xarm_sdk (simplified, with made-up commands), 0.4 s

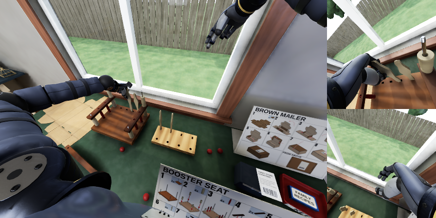R 646 72 551, -1 39 -92, 99 11 3, 26, tips 15 26 124, 24 67 125, 6 67 125, -10 40 66, -21 39 60. L 551 502 204, 9 1 -100, -92 -38 -9, 0, tips 18 -41 124, 23 -59 125, 7 -48 124, -10 -43 57, -22 -41 52. Base. Head 24 46. Camera 124 34 681, 64 29 -71, 41 -91 0
right.set_servo_cartesian([645.8, 71.6, 551.2, 177.9, -23.0, 97.3])
right.set_gripper_position(230)
right.move_thumb(14.9, 25.9, 124.1)
right.move_index(23.7, 66.7, 124.9)
right.move_middle(6.1, 67.2, 124.9)
right.move_ring(-9.9, 40.1, 66.0)
right.move_little(-21.5, 38.7, 60.0)
left.set_servo_cartesian([550.9, 502.1, 203.6, -175.1, -1.2, -67.7])
left.set_gripper_position(0)
left.move_thumb(17.8, -41.0, 123.7)
left.move_index(23.2, -59.1, 125.5)
left.move_middle(6.5, -48.5, 123.8)
left.move_ring(-10.0, -43.0, 56.7)
left.move_little(-21.7, -41.4, 51.6)
base.move(0.0, 0.0, 0.0)
head.move(24.4, 45.6)

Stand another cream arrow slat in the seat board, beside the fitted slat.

right.set_servo_cartesian([645.6, 71.6, 551.3, 177.9, -23.0, 97.3])
right.move_thumb(14.9, 25.3, 123.8)
right.move_middle(6.1, 67.6, 124.8)
right.move_ring(-9.9, 40.1, 65.9)
right.move_little(-21.2, 38.7, 60.1)
left.set_servo_cartesian([550.4, 501.4, 202.3, -174.0, -2.1, -70.6])
left.move_thumb(19.7, -47.7, 121.5)
left.move_index(22.3, -53.9, 123.7)
left.move_middle(6.3, -47.2, 123.1)
left.move_ring(-10.2, -42.4, 57.2)
left.move_little(-20.8, -41.4, 52.5)
base.move(-0.1, 0.0, 0.0)
